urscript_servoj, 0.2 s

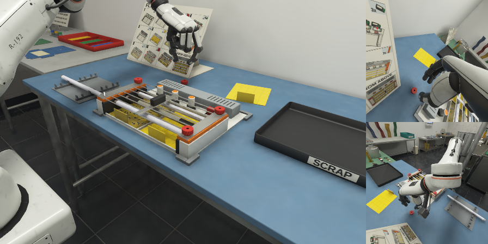R joints -21 54 41 -72 108 61, 796 132 110, 0 0 -100, 29 -96 1, 41, tips 22 35 177, 34 98 178, 9 97 178, -14 58 93, -30 55 84. Torso joints 416. Base. Camera 69 -472 380, 67 55 -50, 64 -77 1
servoj([-0.3596, 0.9363, 0.7108, -1.2485, 1.8777, 1.0715])
rq_move(179)
set_thumb([0.022, 0.035, 0.177])
set_index([0.034, 0.098, 0.178])
set_middle([0.009, 0.097, 0.178])
set_ring([-0.014, 0.058, 0.093])
set_little([-0.030, 0.055, 0.084])
set_torso([0.416])
set_base([0.000, 0.000, 0.0000])

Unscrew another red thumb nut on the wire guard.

servoj([-0.3787, 0.9936, 0.5718, -1.4109, 2.2130, 1.0329])
rq_move(178)
set_thumb([0.021, 0.035, 0.177])
set_index([0.034, 0.097, 0.178])
set_little([-0.029, 0.055, 0.084])
set_base([0.000, 0.000, 0.0002])
